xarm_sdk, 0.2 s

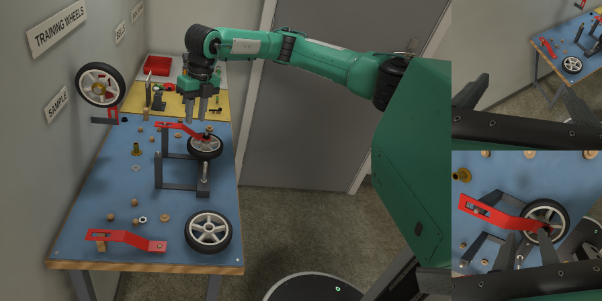R 556 -326 970, 3 9 -100, -81 -58 -8, 31. L 378 316 1208, 71 -39 -59, -59 -79 -18, 110. Base. Camera 552 392 1413, -11 -79 -61, -99 4 13
right.set_servo_cartesian([555.9, -325.7, 969.6, -175.4, 3.4, -53.9])
right.set_gripper_position(242)
left.set_servo_cartesian([377.7, 316.3, 1207.7, -163.0, -51.9, -50.3])
left.set_gripper_position(850)
base.move(0.0, 0.0, 0.0)

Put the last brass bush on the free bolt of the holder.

right.set_servo_cartesian([595.9, -330.4, 974.5, -168.9, 3.0, -31.6])
left.set_servo_cartesian([378.0, 315.9, 1207.6, -163.0, -51.9, -50.4])
